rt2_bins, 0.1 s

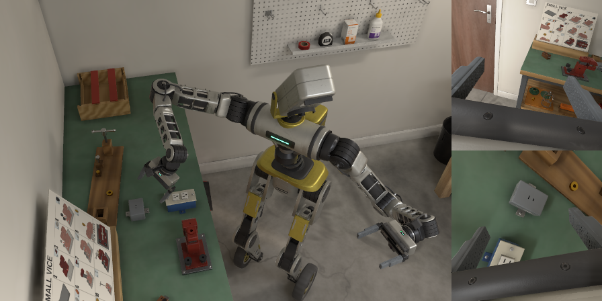R 456 -339 164, 29 -42 -86, -11 -91 40, 110. L 326 445 250, 82 -57 -7, -58 -81 -4, 110. Base. Camera 1241 494 1497, -59 -38 -71, -55 84 0

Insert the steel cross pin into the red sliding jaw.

0 125 115 127 124 139 137 0 128 128 128 128 128 128 0 128 128 128
